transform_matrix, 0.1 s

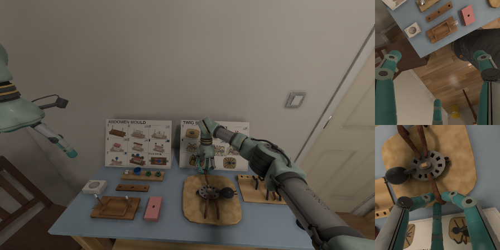R 567 -89 101, -27 -3 -96, 73 65 -22, 14, tips 0 -14 146, 15 9 147, -12 6 146. L 368 400 396, 0 0 -100, 0 -100 0, 142, tips 0 82 147, 71 -41 147, -71 -41 147. Base. Camera 117 3 630, 87 1 -50, 1 -100 0
right matrix: -0.633 0.726 -0.267 0.567 0.759 0.651 -0.028 -0.089 0.153 -0.221 -0.963 0.101; gripper: 0.014; thumb: 0.000 -0.014 0.146; index: 0.015 0.009 0.147; middle: -0.012 0.006 0.146
left matrix: 1.000 0.001 -0.002 0.368 0.001 -1.000 0.000 0.400 -0.002 0.000 -1.000 0.396; gripper: 0.142; thumb: 0.000 0.082 0.147; index: 0.071 -0.041 0.147; middle: -0.071 -0.041 0.147
base: 0.000 0.000 0.000

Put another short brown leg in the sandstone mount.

right matrix: -0.632 0.725 -0.272 0.567 0.758 0.652 -0.025 -0.089 0.159 -0.222 -0.962 0.101; gripper: 0.011; index: 0.012 0.007 0.146; middle: -0.011 0.007 0.146
left matrix: 1.000 0.001 -0.002 0.368 0.001 -1.000 0.001 0.400 -0.002 -0.001 -1.000 0.396
